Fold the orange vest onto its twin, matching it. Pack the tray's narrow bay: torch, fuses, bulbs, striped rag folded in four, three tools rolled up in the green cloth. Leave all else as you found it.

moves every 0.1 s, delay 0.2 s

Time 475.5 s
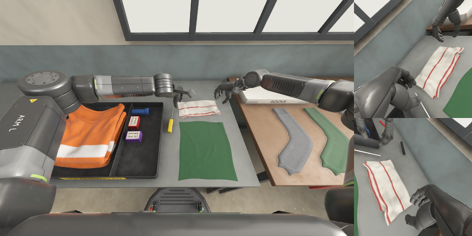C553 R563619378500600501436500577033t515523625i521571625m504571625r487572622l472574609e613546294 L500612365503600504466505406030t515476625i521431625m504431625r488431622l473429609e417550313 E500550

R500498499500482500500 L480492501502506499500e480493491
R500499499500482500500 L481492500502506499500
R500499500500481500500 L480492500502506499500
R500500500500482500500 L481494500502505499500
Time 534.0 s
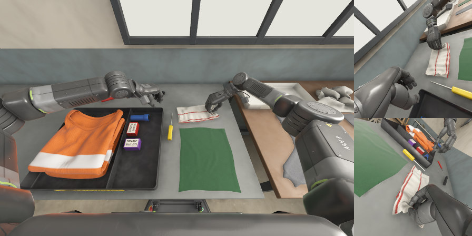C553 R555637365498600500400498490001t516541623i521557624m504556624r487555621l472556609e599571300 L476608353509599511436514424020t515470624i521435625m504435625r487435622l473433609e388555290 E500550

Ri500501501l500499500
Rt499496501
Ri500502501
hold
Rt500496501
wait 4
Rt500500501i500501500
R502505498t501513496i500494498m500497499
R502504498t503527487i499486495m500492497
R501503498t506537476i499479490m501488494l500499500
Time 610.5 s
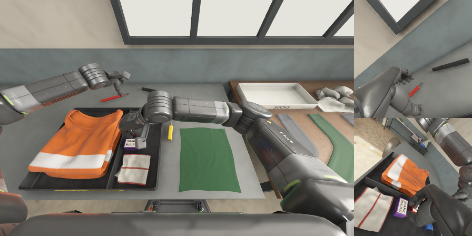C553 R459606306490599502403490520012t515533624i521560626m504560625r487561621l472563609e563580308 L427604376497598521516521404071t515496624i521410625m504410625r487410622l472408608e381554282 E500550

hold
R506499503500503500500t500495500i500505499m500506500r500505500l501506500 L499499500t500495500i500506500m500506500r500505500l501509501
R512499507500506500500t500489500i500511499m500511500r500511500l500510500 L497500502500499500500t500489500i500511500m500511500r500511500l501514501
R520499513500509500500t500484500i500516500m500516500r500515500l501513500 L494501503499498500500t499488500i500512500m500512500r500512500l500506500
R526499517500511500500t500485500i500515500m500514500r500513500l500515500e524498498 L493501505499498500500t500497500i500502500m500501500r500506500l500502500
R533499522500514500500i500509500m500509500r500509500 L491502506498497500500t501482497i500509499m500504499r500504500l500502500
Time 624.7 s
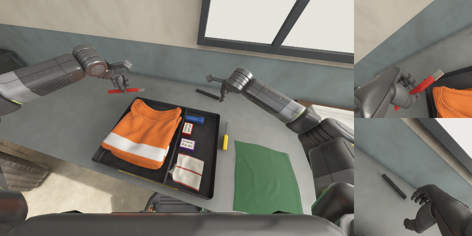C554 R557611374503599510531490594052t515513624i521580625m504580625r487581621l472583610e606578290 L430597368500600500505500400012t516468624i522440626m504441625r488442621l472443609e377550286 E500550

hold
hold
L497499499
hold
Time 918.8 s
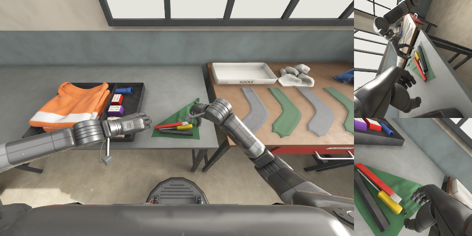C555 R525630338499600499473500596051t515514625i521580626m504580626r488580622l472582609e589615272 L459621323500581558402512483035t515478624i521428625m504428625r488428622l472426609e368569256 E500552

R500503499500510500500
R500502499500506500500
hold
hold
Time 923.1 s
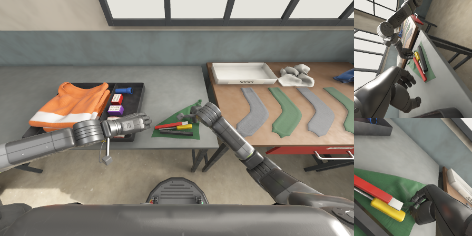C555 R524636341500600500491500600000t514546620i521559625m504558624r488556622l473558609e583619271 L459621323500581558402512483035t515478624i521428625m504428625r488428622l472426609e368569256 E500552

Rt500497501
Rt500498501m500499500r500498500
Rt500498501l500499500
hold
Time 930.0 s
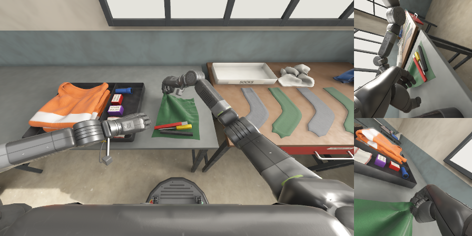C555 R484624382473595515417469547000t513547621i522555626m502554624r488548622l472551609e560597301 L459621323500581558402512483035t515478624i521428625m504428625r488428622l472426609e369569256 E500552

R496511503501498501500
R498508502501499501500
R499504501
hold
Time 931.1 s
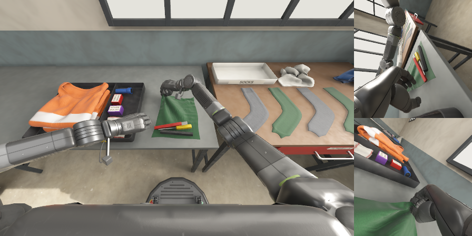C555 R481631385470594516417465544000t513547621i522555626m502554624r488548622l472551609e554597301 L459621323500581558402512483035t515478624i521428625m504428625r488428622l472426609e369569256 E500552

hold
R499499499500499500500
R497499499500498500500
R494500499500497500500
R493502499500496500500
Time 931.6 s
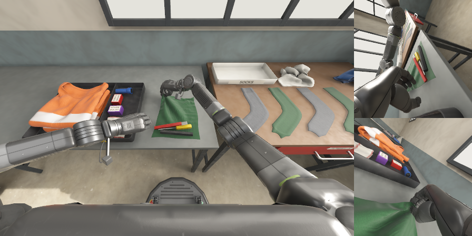C555 R481631385470594516417466543000t513547621i522555626m502554624r488548622l472551609e554597301 L459621323500581558402512483035t515478624i521428625m504428625r488428622l472426609e369569256 E500552

R492503499500496500500
R493504500500496500500
R493505500500496500500e491490506
R494506500500497500500e493490506
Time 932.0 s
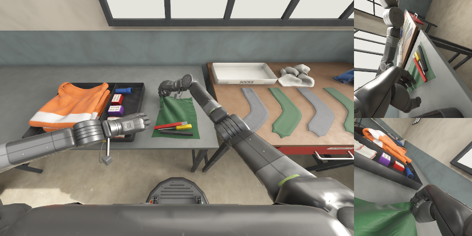C555 R478632384469594514414466539000t512547621i522554626m502554624r488548622l472551609e551595302 L459621323500581558402512483035t515478624i521428625m504428625r488428622l472426609e369569256 E500552

R495505499500498501500e495492504
R497503499500498501500e495494502
hold
hold
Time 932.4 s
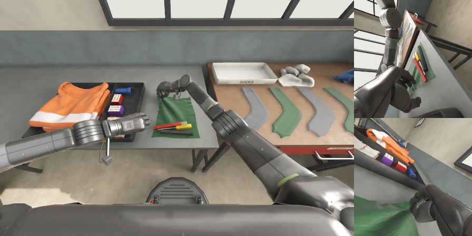C555 R475635384468594512413466535000t512547621i522554626m502554624r488548622l472551609e548591304 L459621323500581558402512483035t515478624i521428625m504428625r488428622l472426609e369569255 E500552

R501499499
hold
hold
Rt508530482i498478489m503491496r500502500l500502500
Rt505510495i499493496m502501499r499509500l499508501
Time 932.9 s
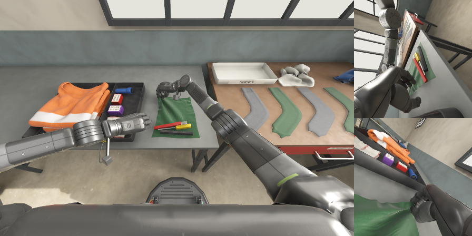C555 R475635385468594512413466535000t512547621i522554626m502554624r488548622l472551609e547590304 L459621323500581558402512483035t515478624i521428625m504428625r488428622l472426609e369569256 E500552

Rt503485502i500510499m501513500r499521502l500515501
Rt502475504i500516500m500516501r500516500l501516500
Rt503472504i499517500m501514501r501509499l501511499
Rt500485502i499509501m500507501r501506499l501507499
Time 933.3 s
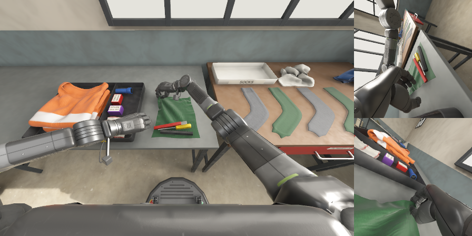C555 R475635385468594512413466535014t515536623i521563625m504565625r487566623l472565610e547590304 L459621323500581558402512483035t515478624i521428625m504428625r488428622l472426609e369569255 E500552

Rt500492500i500502500m500502500l500506499
Rt500495500l500504500
Rt500495500m500499500
Rt500495501
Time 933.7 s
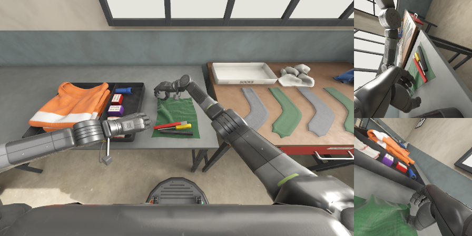C555 R475635385468594512413465535033t515524624i521572625m504572625r488571622l472574609e547590305 L459621323500581558402512483035t515478624i521428625m504428625r488428622l472426609e369569256 E500552

Rt500495501
hold
Rt499495501
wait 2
R499500500500500499500
R497498502499500497500
R495493502499500496500e494486506
R495488502499501496500e497484507
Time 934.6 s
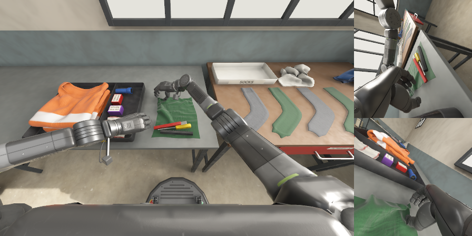C555 R475634385469594512413466535035t515521624i521572625m504571625r488572622l472574609e546589305 L459621323500581558402512483035t515478624i521428625m504428625r488428622l472426609e369569256 E500552

R497483501499501496500t500501500e501485507
R499481500499502496500t500503500e504487508
R500482499498502497500t500504500e507488507
R501483499499502498500e507488507
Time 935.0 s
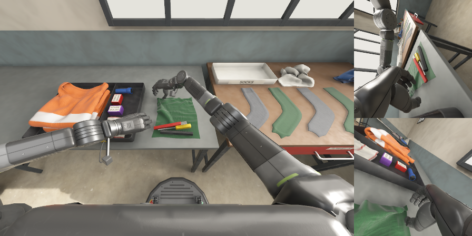C555 R473631386474596511411471536038t515519625i521572625m504571625r488572622l472574609e546584307 L459621323500581558402512483035t515478624i521428625m504428625r488428622l472426609e369569255 E500552

R501486499499501498500e506489505
R500489498e504491504
R501494499e502495502
R501496499500501500500e501498500
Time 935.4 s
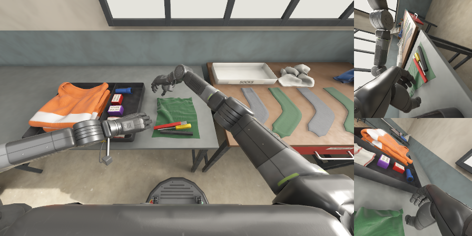C555 R473625386478597510411476539034t515522625i521572625m504571625r488572622l472574609e549580310 L459621323500581558402512483035t515478624i521428625m504428625r488428622l472426609e369569255 E500552

hold
hold
hold
R507497498t500495500i500505500m500505500r500505500l500505500 L502498499499498500500t500503500i500497500m500497500r500497500l500497500
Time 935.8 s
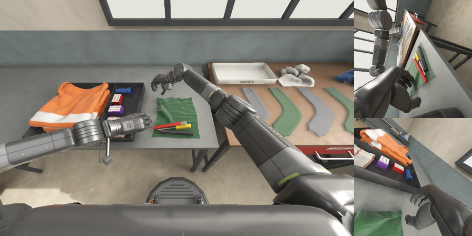C555 R473624386478597510411476540034t515522625i521572625m504571625r488572622l472574609e550578310 L459621323500581558402512483035t515478624i521428625m504428625r488428622l472426609e369569255 E500552

R513494495500502499500t500489500i500510500m500511500r500511500l501508500 L503496500498496500500
R521491493499503498500t500485500i500515500m500515500r500514500l500515499 L506495500497493499500i500498500m500498500
R527489490499504498500t500487500i500513500m500513500r500513500l500510500 L507494501496491499500r500499500
R535486487499506498500 L509493501494488499500
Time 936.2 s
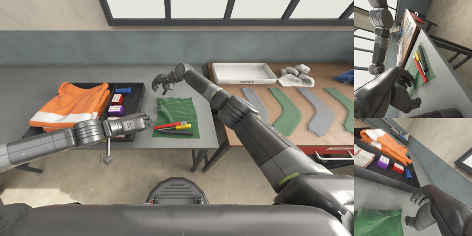C555 R475623385479597510412477540044t515518625i521577625m504577625r488577622l473579610e553579310 L459620323498582557403512480039t515480624i521426625m504426625r488426622l472424609e369569256 E500552

R540485484498507497500l500501500 L510491502493486498500
R543484483498507497500l500502499 L511491503492484497500
R541486483498507497500e544493492 L511492503492484497500
R539489482498506497500 L511494503492484497500
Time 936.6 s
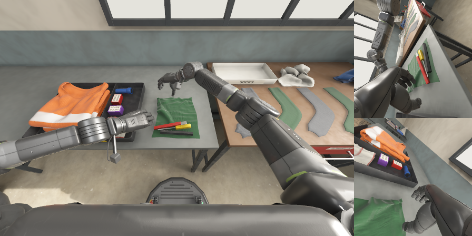C555 R490617380484598510415481549069t515505625i521589625m504589625r488590622l472589609e575580308 L463618323491587548408512462041t515481624i521426625m504425625r488425622l472423609e373575263 E500552

R536492482497506497500 L511496503492484496500
R534495482497506497500 L511498504491484496500
R531496482497506497500 L511498504491485495500
R529497482497506497500 L511498504491485495500
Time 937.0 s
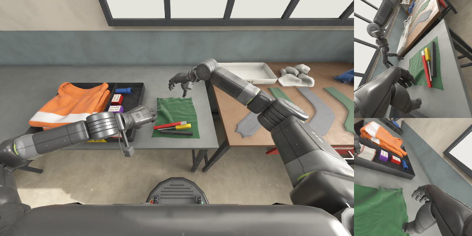C555 R503614374488599509418485556070t515505625i521589625m504589625r488590622l473588610e586578305 L466616324487592537418511444041t515481624i521426625m504425625r488425622l472423609e378580269 E500552

R527497483497506497500 L511499505491485495500
R525498483498505497500 L511499505491486494500
R524498483498505497500 L511499505491486493500
R524498482497505497500 L511499505492485493500
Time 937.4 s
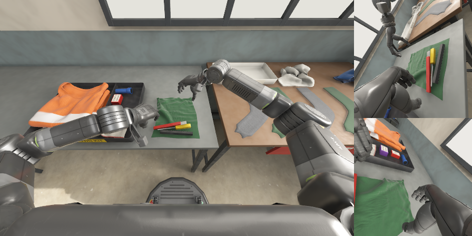C555 R515613367493600506423491563070t515505625i521589625m504589625r488590622l473588610e597577300 L470616326487597522433508427041t515481624i521426625m504425625r488425622l472423609e385585277 E500552

R523498482497505497500 L511500505492485493500
R523499481498505497500 L511500505493485493500
R523499481498505498500 L511500505494485493500e515507511
R524499480498505499500e521493483 L512500505495484493500e516507510
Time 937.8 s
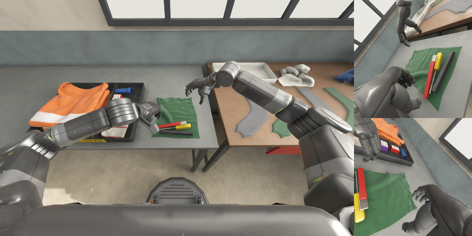C555 R526613359498600503428496569070t515505625i521589625m504589625r488590622l473588610e607575293 L475617328495600506452503412041t515481624i521426625m504425625r488425622l472423609e393590283 E500552

R525499479498506499500 L513501505495484493500
R527498479499506499500 L513501505497484493500
R528500477499505499500 L514503504498483494500
R530503476500505500500 L515506504499482495500
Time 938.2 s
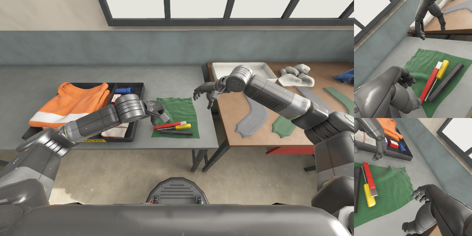C555 R536613351499600501434499575070t515505625i521589625m504589625r488590622l473588610e616573285 L480617330504600499472500404041t515481624i521426625m504425625r488425622l472423609e399593286 E500552

R530507474500505500500 L516509504500483496500
R527509477500505500500 L515510503500485496500
R523508479499504500500 L513510503500487497500
R517507484 L509508502500490498500
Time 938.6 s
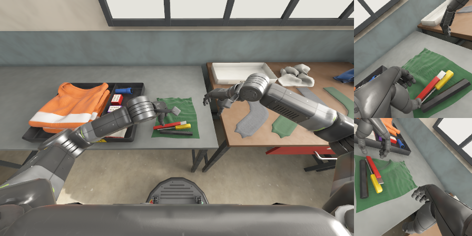C555 R548615342500600501439499579070t515505625i521589625m504589625r488590622l473588610e625571273 L486620332511599499495500400041t515481624i521426625m504425625r488425622l472423609e408599289 E500552

R512504489500502500500 L506506501501493499500
R506502494 L503502500501496499500
R501500497 L500500500
hold
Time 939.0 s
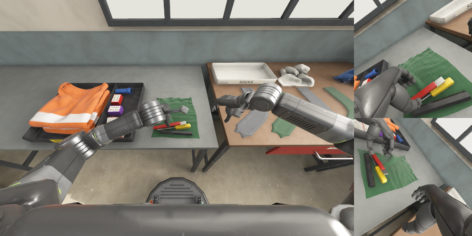C555 R554618337499600500442499581070t515505625i521589625m504589625r488590622l473588610e628570267 L490623333514599501508500400041t515481624i521426625m504425625r488425622l472423609e412602289 E500552

hold
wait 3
R498499500 L497499499
hold
hold
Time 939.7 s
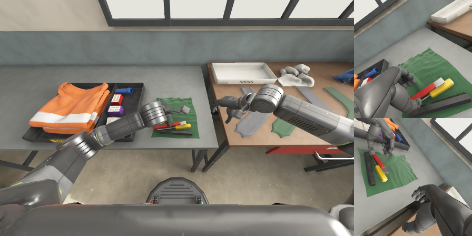C555 R554618336499600500442499582070t515505625i521589625m504589625r488590622l473588610e629570266 L490624334514599501509500400041t515481624i521426625m504425625r488425622l472423609e413602289 E500552

hold
L499502500t500497500i500503500m500503500r500503500l500502500
L499504500500499500500t500495500m500501500r500504500l500505500
L499508499t501481496i500510498m500505499
L500509498500499499500t500499500i500501500m500501500r500502500
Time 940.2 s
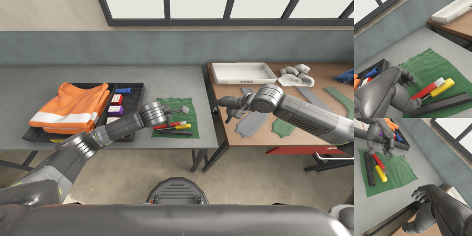C555 R554618337500600500442499582070t515505625i521589625m504589625r488590622l473588610e629570267 L490624334514599502509500400039t515480624i521426625m504426625r488426622l472423609e412602289 E500552

L500511499500499499500t501486496i500508498m500505499
L499510499500499499500t499507502i500498501m500501501
L499509499
L499506499500499500500t499509502e498500499
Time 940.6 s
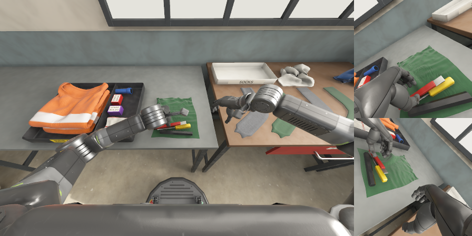C555 R554618337499600500442499582070t515505625i521589625m504589625r488590622l473588610e629570267 L490628333515599501511500401019t516467622i521434624m504431624r488430622l472428609e412604286 E500552

L499503499
hold
hold
hold
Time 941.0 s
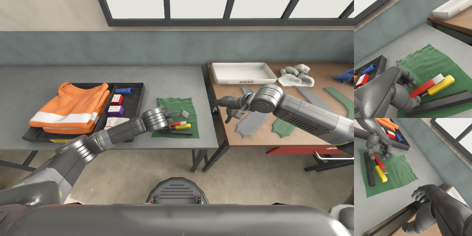C555 R554618337499600500442499582070t515505625i521589625m504589625r488590622l473588610e629570267 L490631333515599502512500401031t515476624i521431625m504430626r488430622l472428609e412604286 E500552

L499500500
L500502500500500499500
L500504499
L499504499
L499504499
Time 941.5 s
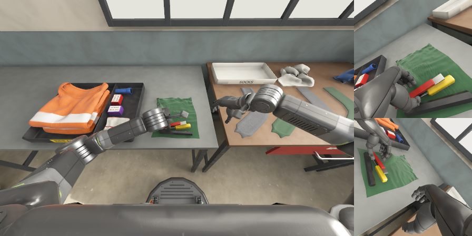C555 R554618337499600500442499582070t515505625i521589625m504589625r488590622l473588610e629570267 L490631333515599501512500401031t515476624i521431625m504430626r488430622l472428609e412605286 E500552

L499504500
L500504499
L500504499
hold
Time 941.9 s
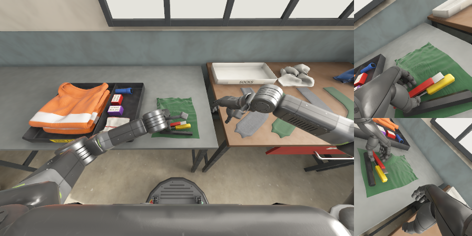C555 R554618337499600500442499582070t515505625i521589625m504589625r488590622l473588610e629570267 L490634333515599501512500401031t515476624i521431625m504430626r488430622l472428609e412605285 E500552

L499501500
hold
hold
hold
Lt500494500i500505500m500506500r500505500l500505500
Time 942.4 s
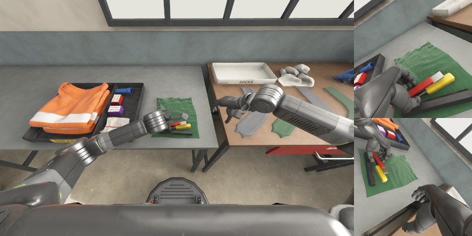C555 R554618337499600500442499582070t515505625i521589625m504589625r488590622l473588610e629570267 L490635333515599501512500401031t515476624i521431625m504430626r488430622l472428609e412606285 E500552

hold
Lt500495500i500506500m500506500r500505500l500505500
Lt500495500i500506500m500506500r500505500l500506500
Li500506500m500506500r500505500l500506500
Lt500501500i500506500m500501500r500505500l501506500
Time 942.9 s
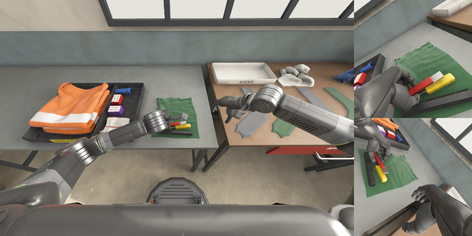C555 R554618337499600500442499582070t515505625i521589625m504589625r488590622l473588610e629570267 L490635333515599501512500401019t515471624i521437626m504437626r488435622l472433609e412606285 E500552

Lm500500499r500505500l501506500
Lt501489497i500503498m500503498r500501500l500506500
Lt502478494i499506497m501506498r500502499
Lt503473491i499509496m501507498r500503499
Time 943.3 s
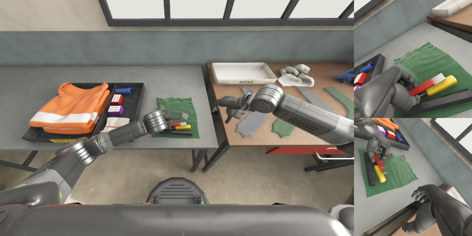C555 R554618337499600500442499582070t515505625i521589625m504589625r488590622l473588610e629570267 L490634333516599501512500401017t514473625i521442626m504439625r488440622l473442609e412606285 E500552

Lt502477492i499511496
Lm500507497
Li500512496
Lr501503499
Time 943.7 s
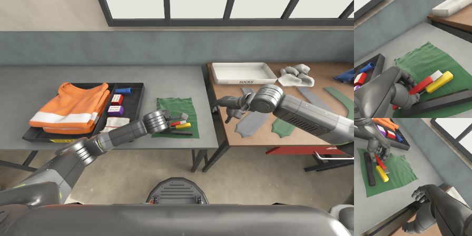C555 R554618337499600500442499582070t515505625i521589625m504589625r488590622l473588610e629570267 L490634333515599501512500401013t516468624i521440625m504440625r487441622l472445609e412606285 E500552

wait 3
Lt500479492
hold
hold
L499496499
L499492499
L500487500501500501500
L500484500501501503500
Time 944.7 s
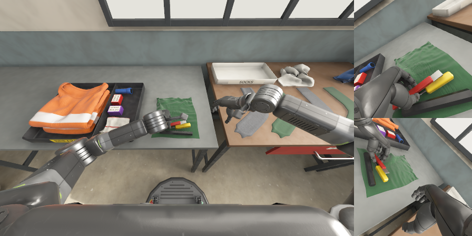C555 R554618337499600500442499582070t515505625i521589625m504589625r488590622l473588610e629570267 L490634333515599501512500401013t516468624i522440626m504440625r488440622l472445609e412606285 E500552

L499482501500501503500
L497482502499501504500
L494482502499502504500t499480493m500507497
L493484502500502504500
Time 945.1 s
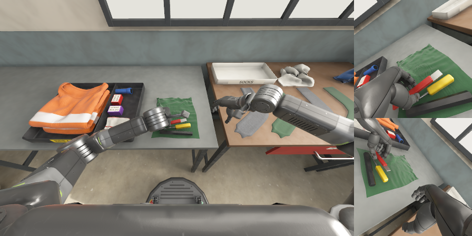C555 R554618337499600500442499582070t515505625i521589625m504589625r488590622l473588610e629570267 L490628334512599502511500401013t516468624i522440626m504441625r488441622l472445609e413603288 E500552

L492488502500502504500
L494491502
L496494501500501501500
hold
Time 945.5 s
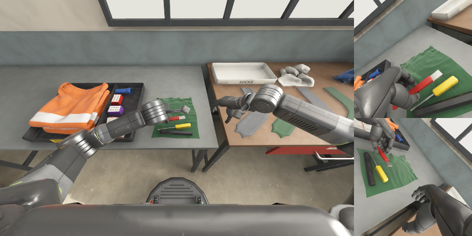C555 R554618337499600500442499582070t515505625i521589625m504589625r488590622l473588610e629570267 L487623335507600501509500400013t516468624i522440626m503441625r488441622l472445609e413601290 E500552

hold
hold
R495498499500501499500 L495496501500501501500
R491498498500502499500 L490493502e492492503
R484497497500504500500 L484489504500502502500
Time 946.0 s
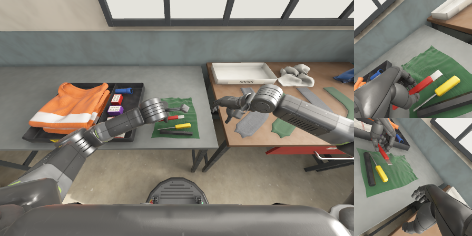C555 R554618337500600500442500582070t515505625i521589625m504589625r488590622l473588610e628570267 L487622335506600501507500400013t516468624i522440626m503441625r488441622l472445609e413600291 E500552

R479497496500506500500 L479487505500503503500
R472496494500508500500 L472483508499504504500
R466497493500510500500 L467483509499504503500
R462498492500511500500e476514528 L464485510500504502500t498480493m501508496r500504498
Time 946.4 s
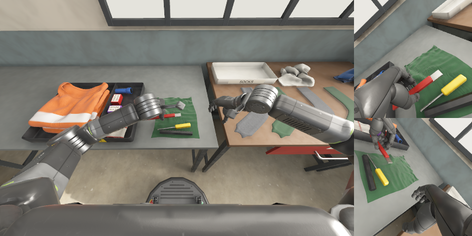C555 R549617336500600500446500584070t515505625i521589625m504589625r488590622l473588610e626572270 L481618337503600501505501400013t516468624i522440626m503441625r488441622l472445609e408596291 E500552

R460499491500511499500e472515531 L464490510500504501500
R459500490500511499500e467517532 L465492510500504500500
R460502490500512500500e463519530 L467494509500503500500m501507497r500502499
R460502490500512500500 L468494509500503500500
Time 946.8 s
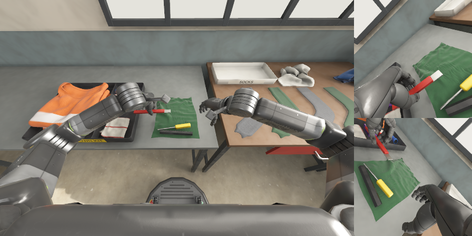C555 R535617333500600500459500591070t515505625i521589625m504589625r488590622l473588610e618578281 L468613341500600500499500400013t515468624i522441626m504441625r488441621l472445609e398590288 E500552

R460504489500511500500 L469496508500503500500
R460506490500510500500 L470497508501503500500
R463509492500509500500 L473498507501502500500
R468512493500508500500 L478498506
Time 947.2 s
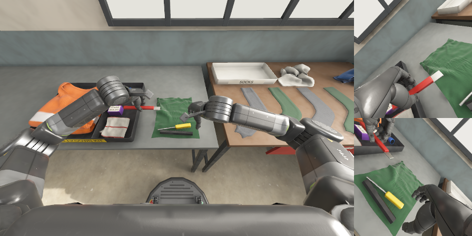C555 R519618329500600500474500597070t515505625i521589625m504589625r488590622l473588610e602585292 L455611345500600499495499400013t515468624i522441626m505441625r487441621l472445609e389586282 E500552

R475514494500506500500 L483498505500501500500
R483512496 L489498503
R489509498501502500500e488504503 L493499502
R495505498
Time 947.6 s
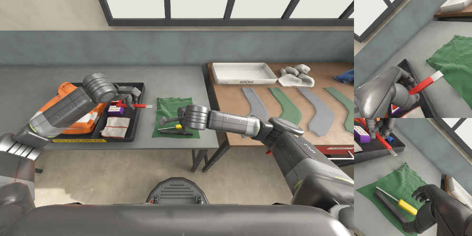C555 R506623327500600499485501599070t515505625i521589625m504589625r488590622l473588610e588592297 L446611348500600500492500400013t515468624i522441626m505441625r487441621l472445609e384583277 E500552

L500498500
hold
hold
hold
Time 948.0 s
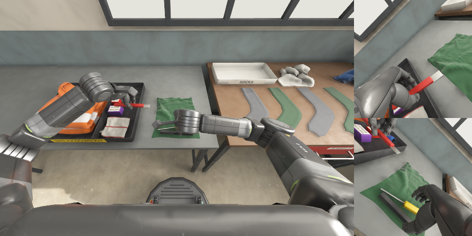C555 R503626326501600500487500599070t515505625i521589625m504589625r488590622l473588610e584593298 L444611348500600500492500400013t515468624i522441626m505441625r487441621l472445609e383583275 E500552

hold
R503499499 L503498498
hold
L503498499
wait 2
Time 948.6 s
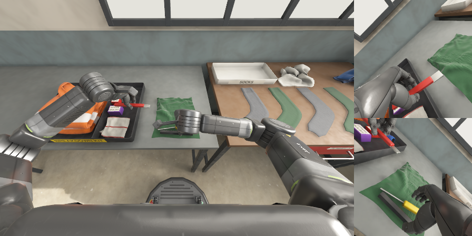C555 R504626326500600500487500599070t515505625i521589625m504589625r488590622l473588610e585593298 L444611348500600500492500400013t515468624i522441626m505441625r487441621l472445609e383583276 E500552

hold
R501501500
R501503500500501500500
R501506500
R501508500
